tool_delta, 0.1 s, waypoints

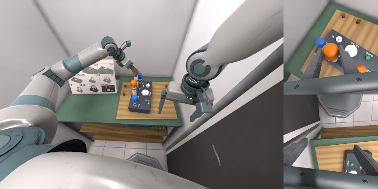R 150 380 193, 0 100 0, -97 0 26, 128. L -48 436 579, 45 83 33, 58 1 -82, 43. Camera 707, 0 78 63, 100 0 0

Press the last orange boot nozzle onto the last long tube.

R500501500500500500500 L489501519500500500490
